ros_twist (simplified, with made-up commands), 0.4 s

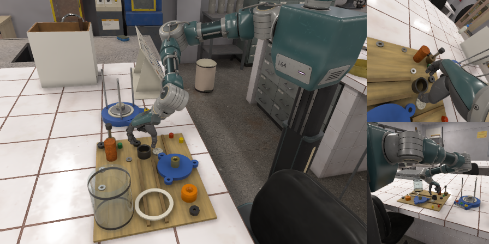R 530 -185 71, 0 -1 -100, 69 -73 1, 61, tips 15 8 125, 24 84 125, 6 85 125, -10 40 66, -21 39 60. Base. Camera 785 511 644, -43 -72 -55, -87 49 4

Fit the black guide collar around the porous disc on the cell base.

twist: {linear: {x: -0.003, y: 0.004, z: -0.030}, angular: {x: 0.00, y: 0.00, z: 0.00}}
gripper: {position: 0.061}
thumb: {thumb_x: 0.000, thumb_y: 0.000, thumb_z: 0.000}
index: {index_x: 0.000, index_y: 0.000, index_z: 0.000}
middle: {middle_x: 0.000, middle_y: 0.000, middle_z: 0.000}
ring: {ring_x: 0.000, ring_y: 0.000, ring_z: 0.000}
little: {little_x: 0.000, little_y: 0.000, little_z: 0.000}
cmd_vel: {linear: {x: 0.000, y: 0.000}, angular: {z: 0.000}}
